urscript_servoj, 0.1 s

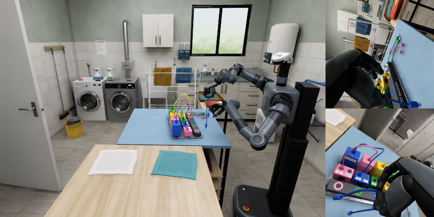R joints 106 50 -81 115 74 -79 88, 551 39 299, 1 1 -100, 100 5 1, 0, tips 18 37 108, 24 51 109, 6 45 63, -14 43 56. L joints 23 39 -26 127 -142 58 153, 499 -4 152, 65 -3 -76, -26 93 -26, 45, tips 17 -16 124, 26 -78 125, 6 -78 124, -15 -78 121. Torso joints 705. Base. Camera 459 1540 736, 28 -90 -34, -95 -30 0
servoj([1.8454, 0.8793, -1.4065, 2.0028, 1.2886, -1.3803, 1.5320]) # right
rq_move(255) # right
set_thumb([0.018, 0.037, 0.108]) # right
set_index([0.024, 0.051, 0.109]) # right
set_middle([0.006, 0.045, 0.063]) # right
set_ring([-0.014, 0.043, 0.056]) # right
servoj([0.4035, 0.6809, -0.4505, 2.2155, -2.4762, 1.0048, 2.6777]) # left
rq_move(135) # left
set_thumb([0.017, -0.016, 0.124]) # left
set_index([0.026, -0.078, 0.125]) # left
set_middle([0.006, -0.078, 0.124]) # left
set_ring([-0.015, -0.078, 0.121]) # left
set_torso([0.705])
set_base([0.000, 0.000, 0.0000])

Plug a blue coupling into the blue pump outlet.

set_thumb([0.020, 0.052, 0.099]) # right
set_index([0.023, 0.037, 0.099]) # right
set_ring([-0.013, 0.043, 0.056]) # right
rq_move(134) # left
set_middle([0.006, -0.077, 0.124]) # left
set_base([0.000, 0.000, -0.0001])
